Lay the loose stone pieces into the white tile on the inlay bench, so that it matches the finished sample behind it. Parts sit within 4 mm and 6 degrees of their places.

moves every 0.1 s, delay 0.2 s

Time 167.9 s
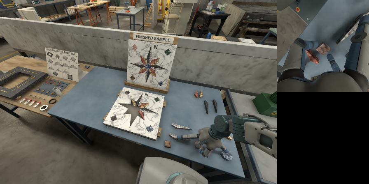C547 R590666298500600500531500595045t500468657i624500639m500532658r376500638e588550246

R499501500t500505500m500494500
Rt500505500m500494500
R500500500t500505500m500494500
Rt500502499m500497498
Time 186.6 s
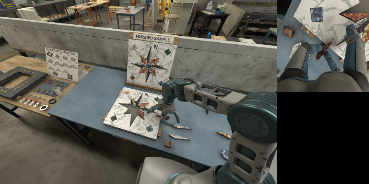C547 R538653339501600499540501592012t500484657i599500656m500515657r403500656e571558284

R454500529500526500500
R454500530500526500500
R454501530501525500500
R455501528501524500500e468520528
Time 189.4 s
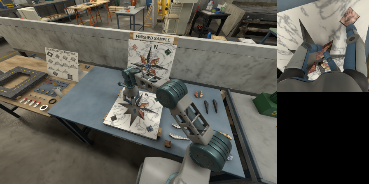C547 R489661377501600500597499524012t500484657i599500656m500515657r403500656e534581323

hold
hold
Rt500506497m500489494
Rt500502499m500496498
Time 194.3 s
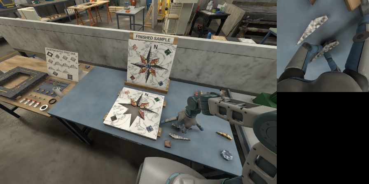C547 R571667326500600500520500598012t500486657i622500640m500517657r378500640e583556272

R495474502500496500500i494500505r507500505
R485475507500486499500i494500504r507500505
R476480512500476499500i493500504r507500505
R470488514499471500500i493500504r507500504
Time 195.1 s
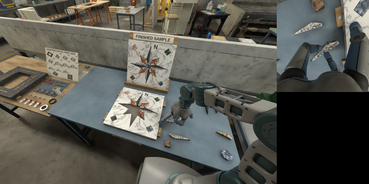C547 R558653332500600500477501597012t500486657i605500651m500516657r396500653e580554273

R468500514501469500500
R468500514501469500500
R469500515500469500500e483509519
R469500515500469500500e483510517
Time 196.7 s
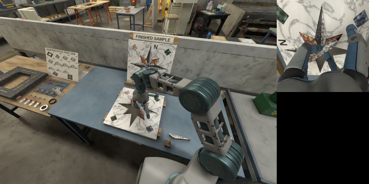C547 R503653359500600499416500446012t500486657i599500655m500516657r402500655e548567308

R470502514501471500500
R473503512501473500500
R476504511500477500500
R482505509500482500500
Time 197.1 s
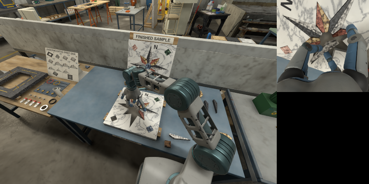C547 R489654366500600500448500414012t500486657i599500655m500516657r402500655e538573315

R486506507501486501500
R491506504501491501500
R495505502500495500500
R499503501
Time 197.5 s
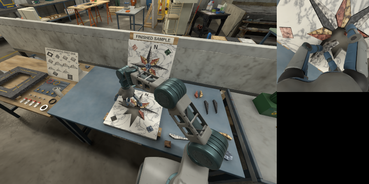C547 R481656370500600499475499403012t500486657i599500655m500516657r402500655e531578320

R500501500
hold
hold
R501501500
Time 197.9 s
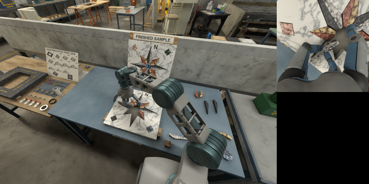C547 R480658371500600499480499402012t500486657i599500655m500516657r402500655e529579321

R502502501
R501504501
R500506501
R500505500
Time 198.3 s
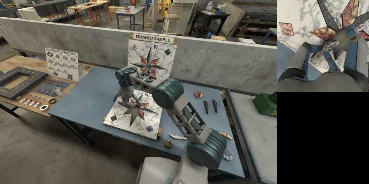C547 R480659371500600499480499402012t500486657i599500655m500516657r402500655e529579321

R500503499
R500502499
R501502500
hold
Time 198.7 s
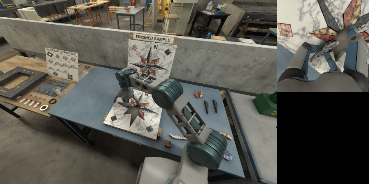C547 R480661371500600499480499402012t500486657i599500655m500516657r402500655e529580321

hold
R500500500
hold
Rt500507497i499500501m500488494
R500499500t500502499i499500500m500496498
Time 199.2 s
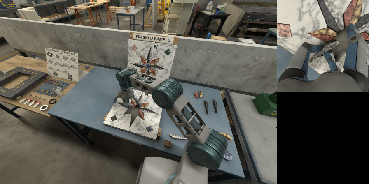C547 R480662371500600499480499402012t500486657i599500655m500516657r402500655e529580321

R500498500t500499500i501500500m500501500
Rt500497500i501500500m500503500
R500498500t500495500m500505500
R501494499t500488500i512500493m500510500r488500493
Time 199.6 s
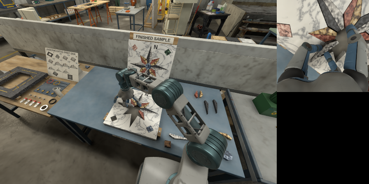C547 R480661371500600499480499402015t500484657i598500655m500518657r402500655e529580321

R503491499500501500500i518500489m500508500r485500491
R514489500500505500500t500493500i518500488r481500488
R527489500500509500500i514500490r485500490
R540492500500513500500i509500492m500501500r489500492
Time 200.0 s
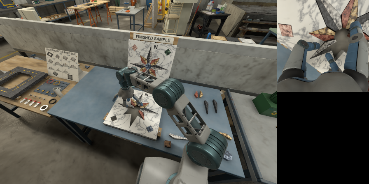C547 R481659371500600499479499402032t500474657i608500650m500526657r394500651e530579321

R549495500499515500500i506500495r493500494
R554498500499517500500i503500497
R556500500500518500500i502500498e537491486
R556500499500518500500
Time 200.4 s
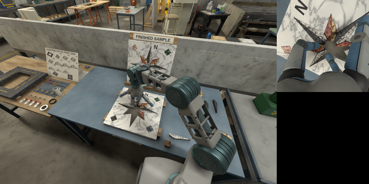C547 R500655371500600499459499409036t500472657i623500640m500528657r378500640e541573317

R556499499500518500500r499500499
R556500500499518500500
R555500500499518499500
R556500500500518499500
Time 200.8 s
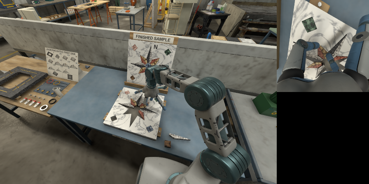C547 R524655370499600500436499424036t500472657i624500638m500528657r376500638e557569311

R556500500500517499500
R556499500500518500500
R556500500500518500500e526500492
R556500499500518500500e526502491
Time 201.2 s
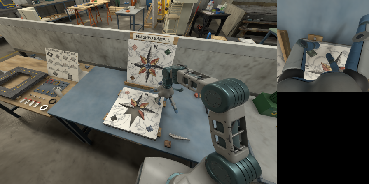C547 R548655370500600500417499444036t500472657i624500638m500528657r376500638e569566306

R556500499500518499500
R556500500500518499500
R555500500500517500500
R556500500500518500500
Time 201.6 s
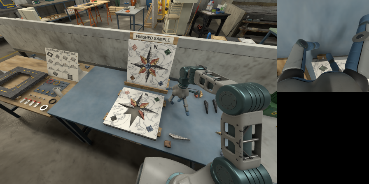C547 R573655369500600500405500468036t500472657i624500638m500528657r376500638e580565302

R556500500500518499500
R555500500500518499500
R555500500500518500500
R556501500500518500500
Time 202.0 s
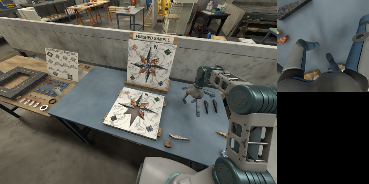C547 R597655369500600500400500495036t500472657i624500638m500528657r376500638e590566301

R554503500500517500500e524512504
R548506500500515499500e521514503
R542508499500513499500
R531511500500510499500
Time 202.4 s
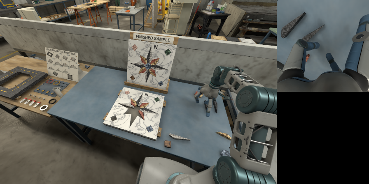C547 R618656368499600500402499519036t500472657i624500638m500528657r376500638e600570302

R521513500501507499500
R511512500501504500500
R505509500500502500500
R501505501
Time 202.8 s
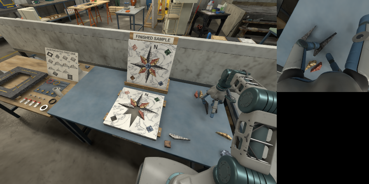C547 R633661368500600500406500535036t500472657i624500638m500528657r376500638e607575304

hold
hold
hold
R500506500t500505500m500495500
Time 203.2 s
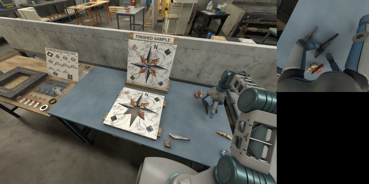C547 R634663368500600500407500536036t500472657i624500638m500528657r376500638e608576305

R500511499
R500511499t500505500
R500507500t500505500m500495500
R500504500t500505500m500495500
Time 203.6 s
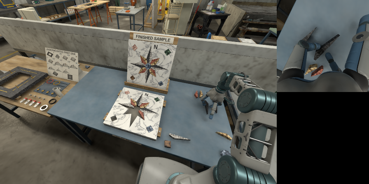C547 R634666368500600500406500535028t500476657i624500638m500524657r376500638e608576305

Rt500505500m500495500
Rt500505500m500495500
Rt500505500m500495500
Rt500505500m500495500
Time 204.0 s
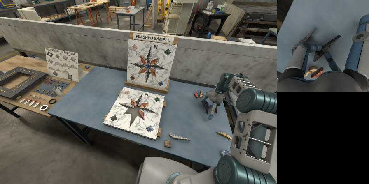C547 R634668368500600500406500535017t500482657i624500638m500519657r376500638e608577306

R500499500t500502499m500496498r500500501
R500499500t500505496i496500504m500491494r503500503
R500498500t500509494i493500506m500485491r507500506
R500494500
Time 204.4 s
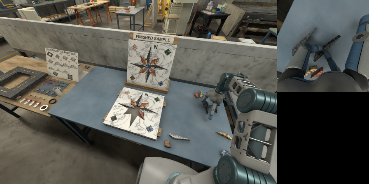C547 R634667368500600500406500535014t500484658i624500638m500517658r376500638e608577305

R500489500i493500505r507500505
R498481500i493500505r507500505
R494474500500502500500i493500505r507500505
R479474499500507500500i493500505r507500505
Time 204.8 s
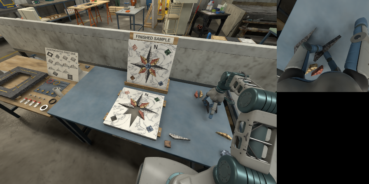C547 R634664368500600500407500535012t500485657i616500645m500516657r384500644e608576305

R463479499500511500500i493500505r507500505
R452487499500514500500i493500504r507500504
R448494498500516500500i493500504r507500504
R447498498500517500500i494500503r508500504
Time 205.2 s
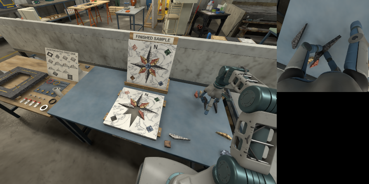C547 R625655368500600500410500544012t500485657i609500650m500516657r391500649e603570302

R446499498500517501500i494500503r507500504e480494496
R446500498500517501500
R447500498500517500500i496500502r504500502
R446500499499517500500
